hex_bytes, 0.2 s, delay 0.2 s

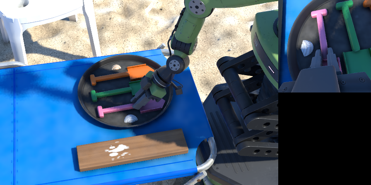R -12 1220 984, -62 77 -15, -23 0 97, 17. Camera 1544, 0 76 65, 100 0 0

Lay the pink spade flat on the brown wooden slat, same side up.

8BF7A16DF83A7F97BFFFF
